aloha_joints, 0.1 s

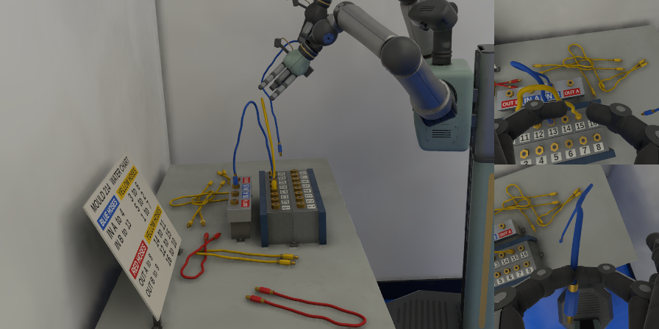R joints 166 -4 -124 75 -71 55 -107, 521 13 505, 47 -2 -88, -2 -100 1, 0, tips 0 -11 130, 23 77 145, 0 5 130, -23 87 142. L joints 156 58 -114 116 -80 6 -123, 559 316 402, 71 1 -71, 1 -100 -1, 17, tips 0 18 129, 23 -101 131, 0 -16 131, -23 -102 129. Torso joints 621. Base. Camera 126 2086 726, 27 -92 -30, -96 -27 -5
[2.723, 1.009, -1.998, 2.029, -1.394, 0.112, -2.154, 0.13, 0.000, 0.018, 0.129, 0.023, -0.101, 0.131, 0.000, -0.016, 0.131, -0.023, -0.102, 0.129, 2.905, -0.065, -2.165, 1.303, -1.236, 0.965, -1.868, 0.00, 0.000, -0.011, 0.130, 0.023, 0.077, 0.145, 0.000, 0.005, 0.130, -0.023, 0.087, 0.142, 0.621, 0.000, 0.000, 0.000]

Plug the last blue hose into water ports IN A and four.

[2.769, 1.081, -2.010, 2.048, -1.442, 0.122, -2.217, 0.13, 0.000, 0.018, 0.129, 0.023, -0.103, 0.128, 0.000, -0.016, 0.131, -0.023, -0.103, 0.129, 2.897, -0.095, -2.069, 1.335, -1.240, 0.936, -1.766, 0.00, 0.000, 0.008, 0.116, 0.023, 0.077, 0.145, 0.000, -0.021, 0.108, -0.023, 0.089, 0.140, 0.621, 0.000, 0.000, 0.000]
